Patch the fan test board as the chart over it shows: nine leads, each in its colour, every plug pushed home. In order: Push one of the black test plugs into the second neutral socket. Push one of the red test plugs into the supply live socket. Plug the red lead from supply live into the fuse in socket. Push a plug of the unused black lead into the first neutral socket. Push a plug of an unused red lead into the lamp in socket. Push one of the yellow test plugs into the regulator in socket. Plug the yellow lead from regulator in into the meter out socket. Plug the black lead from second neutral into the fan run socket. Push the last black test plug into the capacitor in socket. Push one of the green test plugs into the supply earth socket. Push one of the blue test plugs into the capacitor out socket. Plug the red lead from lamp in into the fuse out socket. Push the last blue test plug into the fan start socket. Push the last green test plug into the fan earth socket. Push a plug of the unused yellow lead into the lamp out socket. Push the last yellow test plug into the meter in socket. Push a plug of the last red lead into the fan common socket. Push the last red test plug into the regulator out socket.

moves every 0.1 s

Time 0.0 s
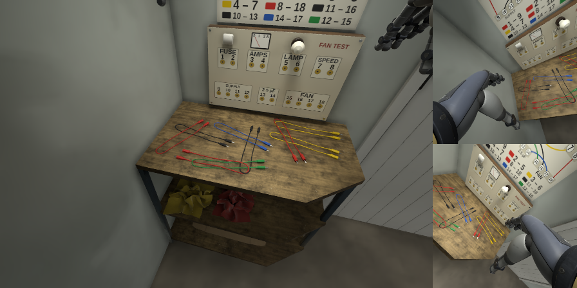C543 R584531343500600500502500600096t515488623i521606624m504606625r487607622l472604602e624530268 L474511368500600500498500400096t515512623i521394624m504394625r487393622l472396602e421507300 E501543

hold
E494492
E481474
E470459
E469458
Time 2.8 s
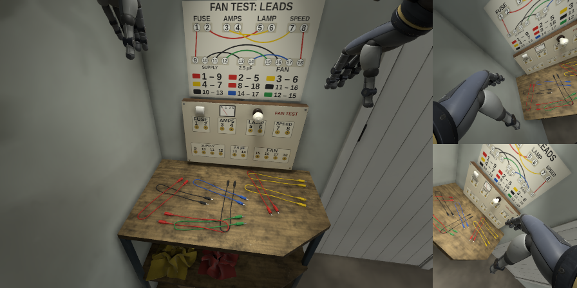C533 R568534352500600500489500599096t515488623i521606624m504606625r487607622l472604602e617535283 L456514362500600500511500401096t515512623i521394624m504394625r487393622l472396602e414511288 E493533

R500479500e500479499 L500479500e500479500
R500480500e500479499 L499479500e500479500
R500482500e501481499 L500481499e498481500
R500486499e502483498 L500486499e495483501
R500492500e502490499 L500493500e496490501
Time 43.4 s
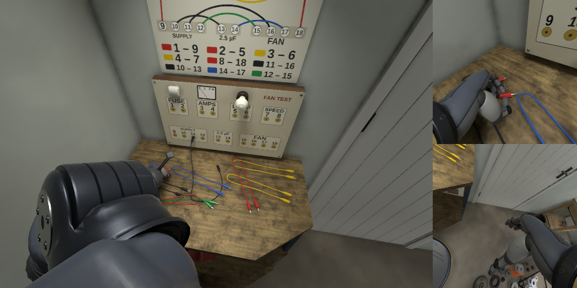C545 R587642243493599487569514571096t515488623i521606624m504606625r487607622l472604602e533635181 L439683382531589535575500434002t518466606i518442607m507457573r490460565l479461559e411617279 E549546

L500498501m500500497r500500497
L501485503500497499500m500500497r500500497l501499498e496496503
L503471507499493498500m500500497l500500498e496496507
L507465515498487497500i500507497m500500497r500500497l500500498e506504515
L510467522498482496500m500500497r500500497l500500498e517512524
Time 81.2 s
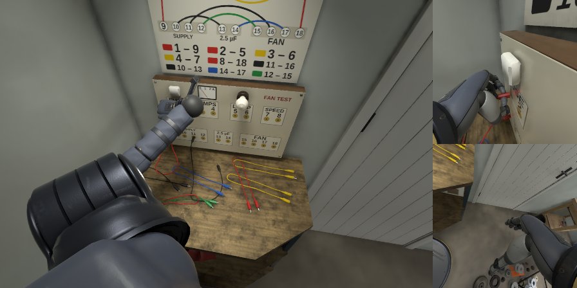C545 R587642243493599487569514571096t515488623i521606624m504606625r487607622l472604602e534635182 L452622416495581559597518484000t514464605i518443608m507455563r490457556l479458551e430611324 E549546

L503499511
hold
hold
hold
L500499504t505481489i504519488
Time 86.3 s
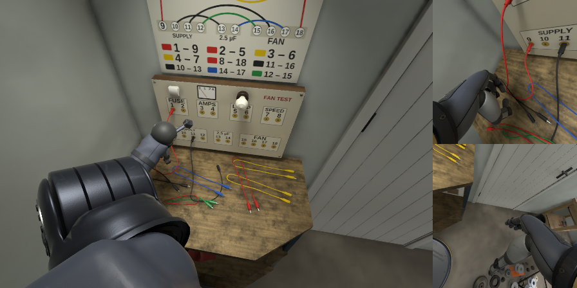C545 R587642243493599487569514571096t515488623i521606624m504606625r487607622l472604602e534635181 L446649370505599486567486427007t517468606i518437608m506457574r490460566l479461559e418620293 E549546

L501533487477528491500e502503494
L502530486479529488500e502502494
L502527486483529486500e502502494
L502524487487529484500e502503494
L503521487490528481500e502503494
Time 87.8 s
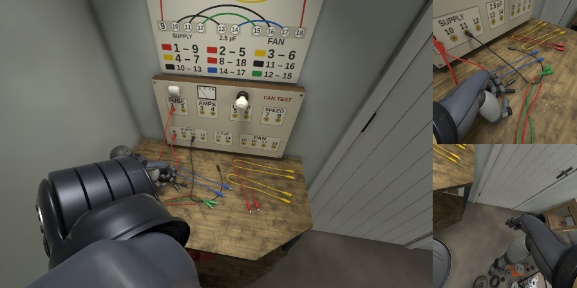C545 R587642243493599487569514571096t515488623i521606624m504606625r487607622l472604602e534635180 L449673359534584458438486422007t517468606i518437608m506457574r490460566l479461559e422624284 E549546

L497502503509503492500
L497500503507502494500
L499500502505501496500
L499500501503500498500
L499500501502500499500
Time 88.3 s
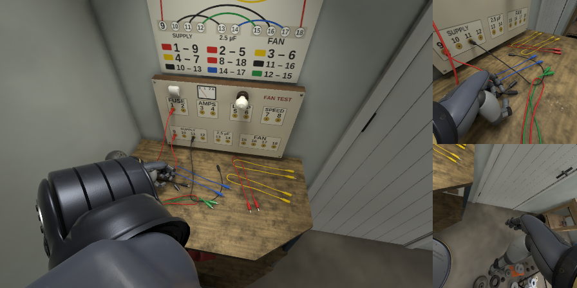C545 R587642243493599487569514571096t515488623i521606624m504606625r487607622l472604602e534635181 L448673361541585466436500423007t517468606i518437608m506457574r490460566l479461559e422624283 E549546

L500500500
hold
hold
L506505499503503497500
L512510498507506494500
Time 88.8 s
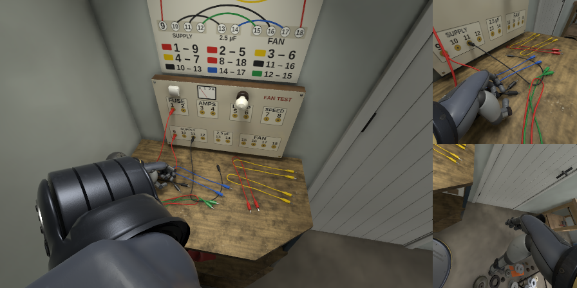C545 R587642243493599487569514571096t515488623i521606624m504606625r487607622l472604602e534635181 L450674361542585468434505425007t517468606i518437608m506457574r490460566l479461559e423625284 E549546

L515512498508508492500
L513512499507507493500
L509512499505505495500
L505512499503503497500
L502510499
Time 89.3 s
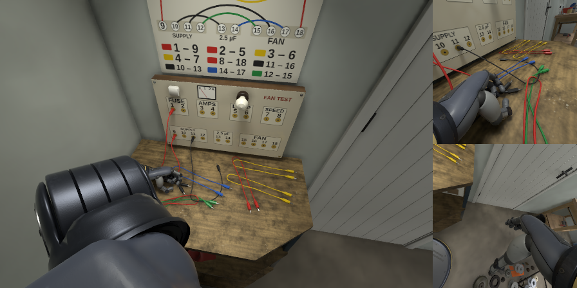C545 R587642243493599487569514571096t515488623i521606624m504606625r487607622l472604602e534635181 L455681360548583472428518433007t517468606i518437608m506457574r490460566l479461559e428627286 E549546

L501507500
hold
L498501498
L495500495500500500500
L492500493
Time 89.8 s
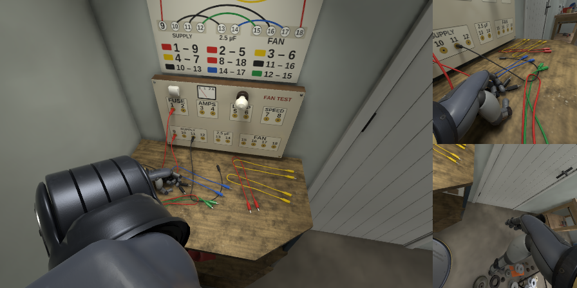C545 R587642243493599487569514571096t515488623i521606624m504606625r487607622l472604602e534635181 L454682359547583472428518433007t517468606i518437608m506457574r490460566l479461559e428627285 E549546

L492500492
L492500492
L491500492
L492501493499500501500l500500501
L498501496493500508500
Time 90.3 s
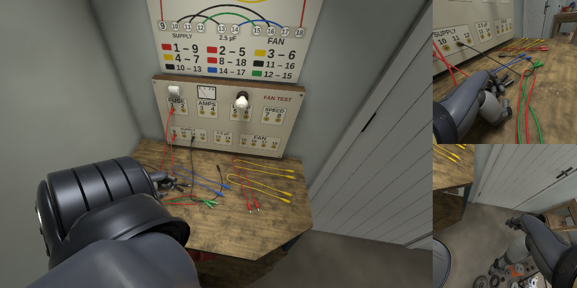C545 R587642243493599487569514571096t515488623i521606624m504606625r487607622l472604602e534635181 L449682355546584471428516433007t517468606i518437608m506457574r490460566l479461560e426626282 E549546

L503502501487500513500
L503503503490500510500
L501505501496500504500r499499500l500499500
hold
hold
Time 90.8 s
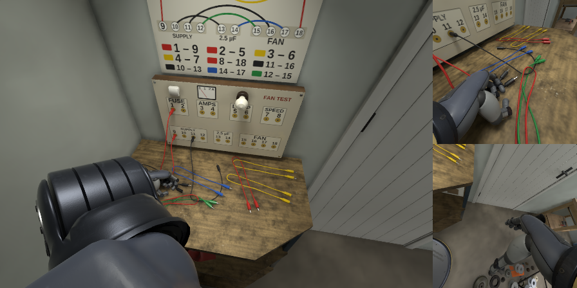C545 R587642243493599487569514571096t515488623i521606624m504606625r487607622l472604602e534635181 L450683356536585462427500432006t517468606i518438608m506457574r490460565l479460560e423625285 E549546

L501504500
L502504500i499500500l501500500
Lr500499501
hold
hold
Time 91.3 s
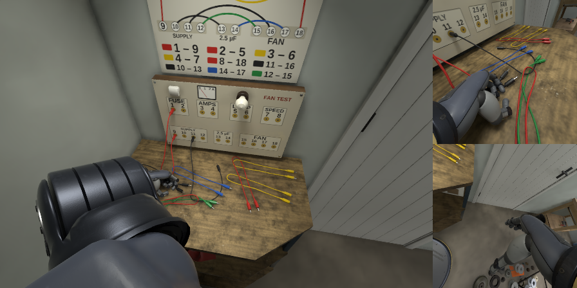C545 R587642243493599487569514571096t515488623i521606624m504606625r487607622l472604602e534635181 L450683356536586462427500432006t517468606i518438607m506457574r490460565l479460560e424625285 E549546

Lr500499502l500501500
L501499500
L501484500499501500500
L500470500
L499463500500500500500
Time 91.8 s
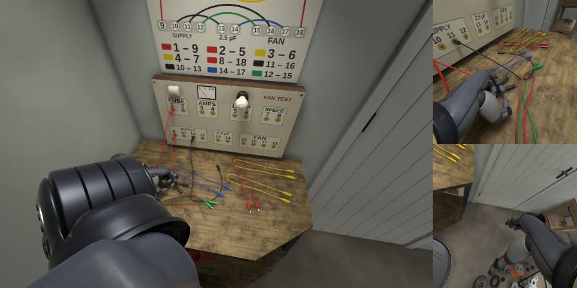C545 R587642243493599487569514571096t515488623i521606624m504606625r487607622l472604602e534635180 L450674355535586462426500432007t517468606i518437608m506457574r490459567l479461560e422624282 E549546

L500465499r500501499
L501469500500498500500
L502474501500495500500
L503480502500492500500
L504486503500488500500
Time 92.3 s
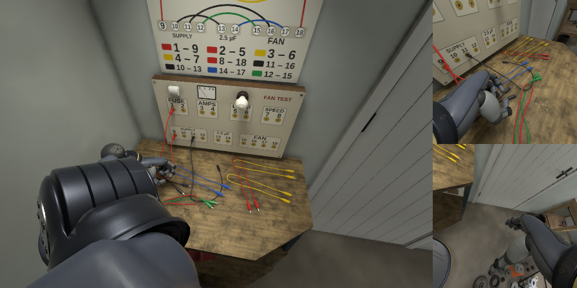C545 R587642243493599487569514571096t515488623i521606624m504606625r487607622l472604602e534635180 L451660356538586466433500426007t517468606i518437608m506457574r490460566l479461560e419622279 E549546

L505493503500484501500
L507499504501481501500
L508506504501478502500
L509512505501476502500
L510517505501476502500
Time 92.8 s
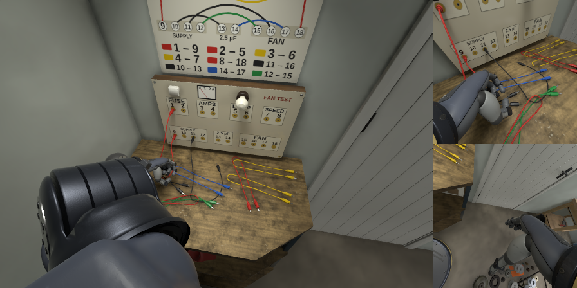C545 R587642243493599487569514571096t515488623i521606624m504606625r487607622l472604602e534635181 L455663359545587483466499406007t517468606i518437608m506457574r490460566l479461560e427627268 E549546

L509520505501478502500
L506523503501484501500
L504524502500490501500
L502517501500494501500
L501508500
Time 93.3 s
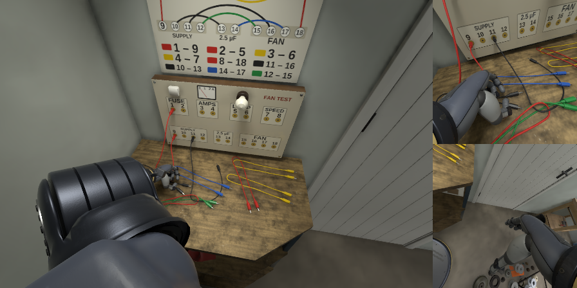C545 R587642243493599487569514571096t515488623i521606624m504606625r487607622l472604602e534635180 L458673361546588494488499401007t517468606i518437608m506457574r490460566l479461560e438630261 E549546

L500503500
hold
hold
L510508503500504500500
L519516506500508500500e497501512
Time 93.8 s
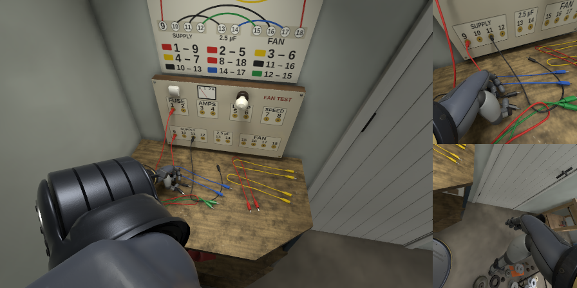C545 R587642243493599487569514571096t515488623i521606624m504606625r487607622l472604602e534635181 L459675361546588493486499401007t517468606i518437608m506457574r490460566l479461560e439631262 E549546

L518518506501508500500e489498512
L511517504501505500500e485496508
L504515501e488496505
L501511500e492497503
L500509498e496498500
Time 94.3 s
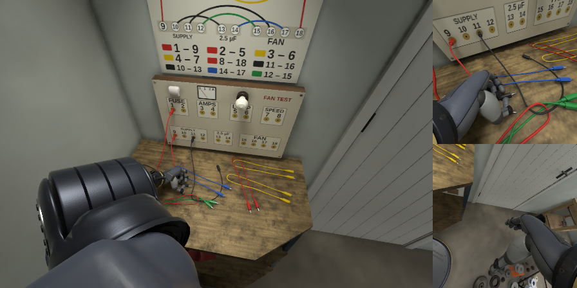C545 R587642243493599487569514571096t515488623i521606624m504606625r487607622l472604602e534635181 L464682364545589490478500402005t519467605i518437608m506457574r490460566l479461560e433629267 E549546

Lt498502502
hold
Lt497503502
L501508497500500499500t496503502
Lt495503502
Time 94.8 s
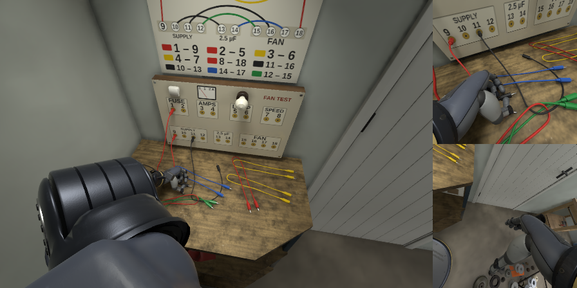C545 R587642243493599487569514571096t515488623i521606624m504606625r487607622l472604602e533635181 L464682364546588489478500402005t519467605i518437608m506457574r490460566l479461560e432629268 E549546

Lt495503503
Lt495504503
L500505498t495504503
L497493498501500501500e486494496
L494480499501500502500t495503502e471486496
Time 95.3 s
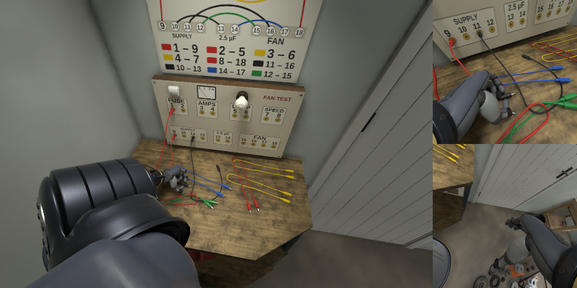C545 R587642243493599487569514571096t515488623i521606624m504606625r487607622l472604602e533635181 L464680363545589489478499402008t516470608i518437608m506457574r490460566l479461560e429628267 E549546

L490475499502500503500t499501500e469483497
L488481497502500504500t502498498e479487496
L489491496502500505500t503498498
L491497498501500504500
L493501499501500503500
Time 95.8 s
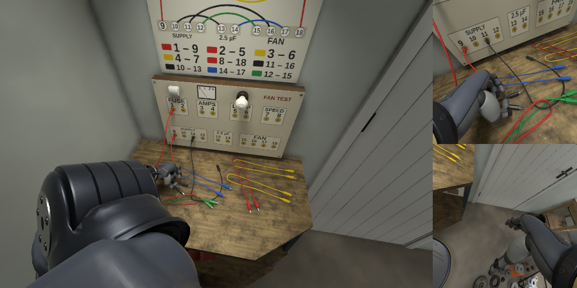C545 R587642243493599487569514571096t515488623i521606624m504606625r487607622l472604602e534635181 L458673362538592491478500402007t517469606i518437608m506457574r490460566l479461560e420622265 E549546

L495501500
L497500499
hold
hold
hold
L510510502499501501500e502502505
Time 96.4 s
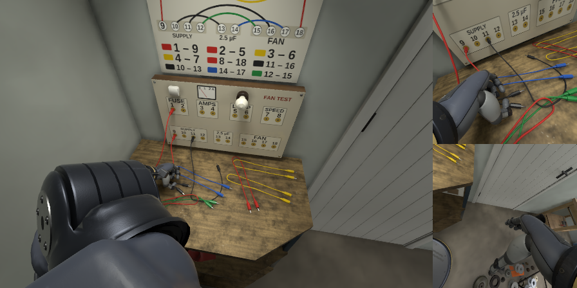C545 R587642243493599487569514571096t515488623i521606624m504606625r487607622l472604602e534635181 L457673362537593492478500402007t517469606i518437608m506457574r490460566l479461560e419622264 E549546

L519518504e500501511
L518520504e501502510
L511518502
L505515501
L501512500
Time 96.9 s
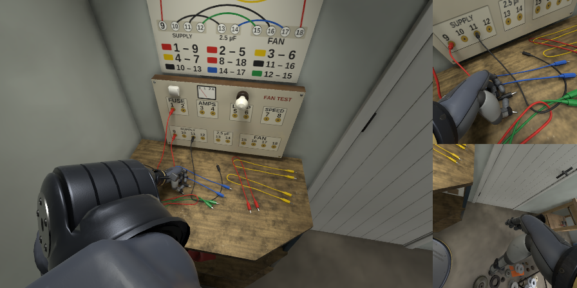C545 R587642243493599487569514571096t515488623i521606624m504606625r487607622l472604602e534635181 L464681364536593491477500403006t518468606i518437608m506457574r490460566l479461560e421623269 E549546

L500510498
L500510497
L501510498t498502502
hold
Lt497503503
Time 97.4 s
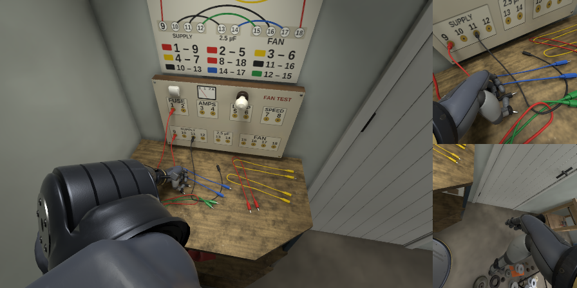C545 R587642243493599487569514571096t515488623i521606624m504606625r487607622l472604602e534635181 L464682365536593491477499403005t519467605i518437608m506457574r490460566l479461560e421624270 E549546

hold
Lt497503503
Lt496504503
L499505497
L497492497500500498500
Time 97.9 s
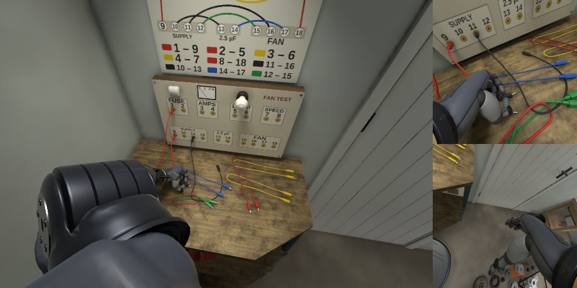C545 R587642243493599487569514571096t515488623i521606624m504606625r487607622l472604602e534635181 L464681364536593490477499403006t518468606i518437608m506457574r490460566l479461560e421623270 E549546

L494480498499500496500t496504502
L490476499499500493500t499501500
L488482496499500491500t502498499
L489492496499500491500t503498498
L491499498499500492500
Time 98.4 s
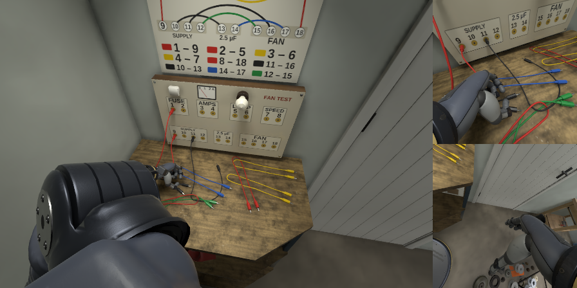C545 R587642243493599487569514571096t515488623i521606624m504606625r487607622l472604602e534635181 L460673362545588488477499403008t516470608i518437608m506457574r490460566l479461560e415620268 E549546

L493501499499500495500t501499499
L495501499500500497500
hold
hold
hold
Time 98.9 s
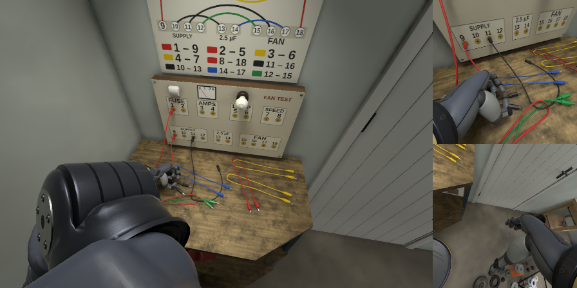C545 R587642243493599487569514571096t515488623i521606624m504606625r487607622l472604602e534635181 L457673362551585488477500403007t518469606i518437608m506457574r490460566l479461560e415619267 E549546

hold
hold
L511508502
L520516504
L520519504
L513518503500500500500
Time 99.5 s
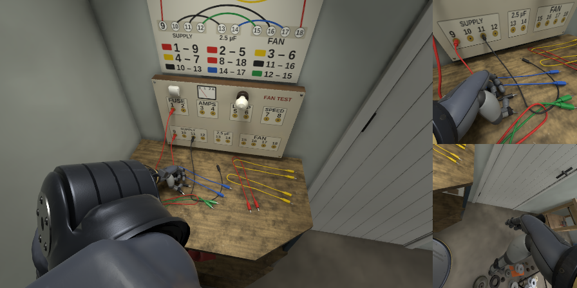C545 R587642243493599487569514571096t515488623i521606624m504606625r487607622l472604602e534635181 L463678363551585488477500403007t518469606i518437608m506457574r490460566l479461560e419622269 E549546

L506515501
L501512500
hold
L500509497t497501501
L501509498t496501501
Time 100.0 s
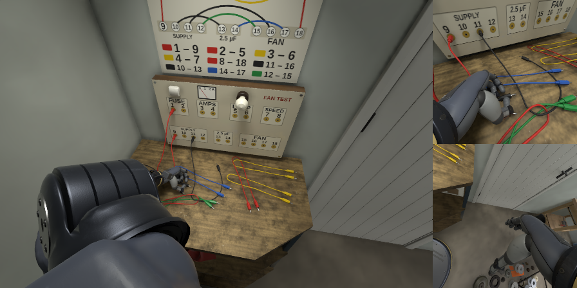C545 R587642243493599487569514571096t515488623i521606624m504606625r487607622l472604602e534635181 L465682365551585487477500403006t521467605i518437608m506457574r490460566l479461560e420623272 E549546

Lt495502501
hold
L501508497t494501501
Lt494501502
Lt493502502
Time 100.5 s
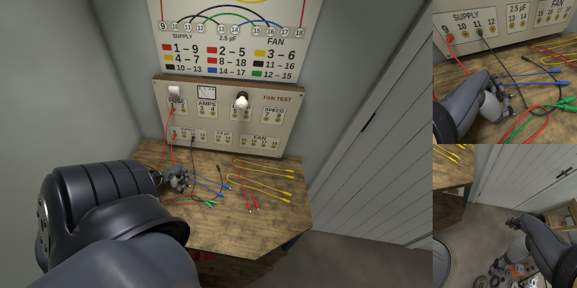C545 R587642243493599487569514571096t515488623i521606624m504606625r487607622l472604602e534635181 L465681365551585487477499403006t520468606i518437608m506457574r490460566l479461560e420623272 E549546

hold
Lt493502501
L499509497
L498504497501500501500t493501501
L495490497501500504500
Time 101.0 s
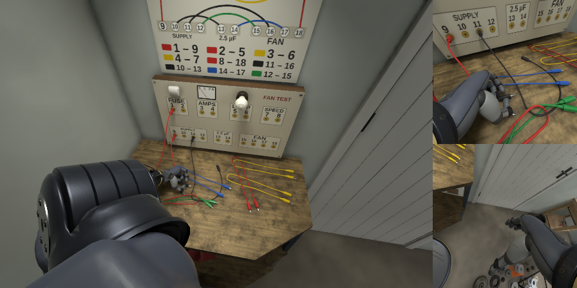C545 R587642243493599487569514571096t515488623i521606624m504606625r487607622l472604602e533635181 L465681365551585487477499403007t519469606i518437608m506457574r490460566l479461560e420623272 E549546

L492477498503501508500t493501501
L490474499505501513500t499500500
L488482497505500516500t504499499
L488492496505500516500t505499499
L490499497504501514500t504499499
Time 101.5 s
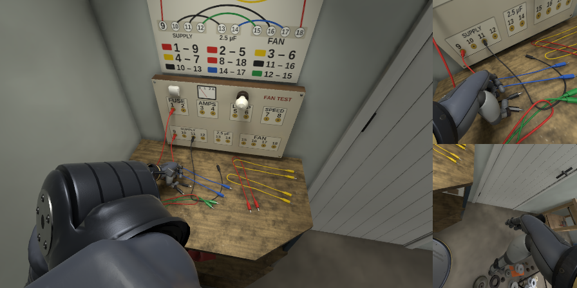C545 R587642243493599487569514571096t515488623i521606624m504606625r487607622l472604602e534635181 L459673363529595493477500403007t515469607i518437608m506457574r490460566l479461560e416620267 E549546

L494502498502501509500
L497502499501500504500
hold
L500500500500500501500
hold
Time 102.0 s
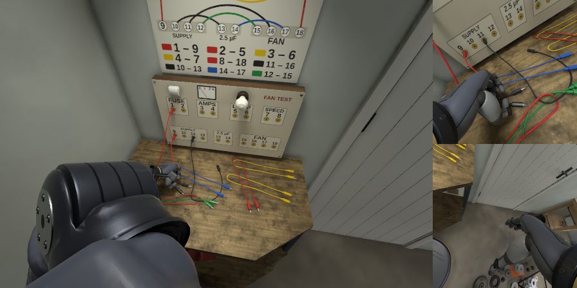C545 R587642243493599487569514571096t515488623i521606624m504606625r487607622l472604602e534635181 L456673362520598495476500403007t517468606i518437608m506457574r490460566l479461560e416620266 E549546

hold
hold
L509508503498500500500
L518516506496500500500
L518519506496501501500
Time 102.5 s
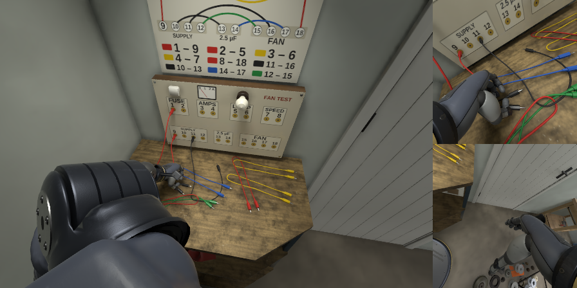C545 R587642243493599487569514571096t515488623i521606624m504606625r487607622l472604602e534635181 L460676363520598492476497403007t517468606i518437608m506457574r490460566l479461560e419622269 E549546

L512517504
L505512501
L501507500
L500504500
L501502502
